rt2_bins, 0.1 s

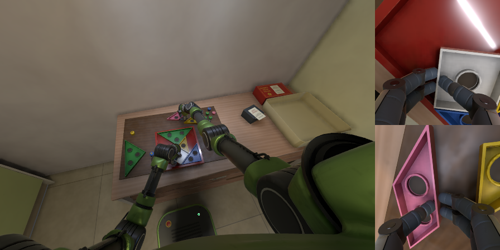R 797 -148 31, 23 12 -96, -86 -44 -26, 4, tips 0 -11 146, 12 10 147, -12 10 147. L 449 -25 40, -3 3 -100, 67 -74 -5, 0, tips 0 9 144, 12 -7 146, -12 -8 146. Base. Camera 106 -19 868, 58 -15 -80, -25 -97 0

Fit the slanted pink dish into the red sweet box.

0 128 128 128 128 128 128 255 128 126 128 128 127 128 128 127 128 128 128 128 128 128 128 244 128 130 128 128 127 128 128 127 128 128 128 128
